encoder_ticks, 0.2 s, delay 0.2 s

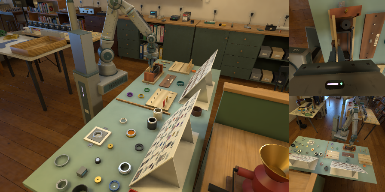R joints 31 10 -27 129 7 42 -75, 258 -297 98, 0 0 -100, 20 -98 0, 5. Torso joints 489. Base. Camera -871 -1046 680, 68 49 -54, 59 -81 2
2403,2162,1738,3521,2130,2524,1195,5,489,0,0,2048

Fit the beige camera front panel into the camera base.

2413,2188,1746,3533,2152,2489,1175,0,489,0,0,2048
